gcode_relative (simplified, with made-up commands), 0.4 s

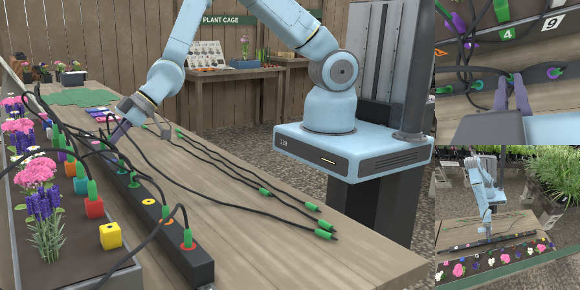R 676 -71 95, 72 1 -69, 1 -100 -1, 10. Base. Camera 886 799 352, -47 -83 -30, -87 49 0

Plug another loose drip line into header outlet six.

G91 G1 X-0.3 Y0.7 Z-19.2 A0.9 B-0.5 C0.0 S0.1
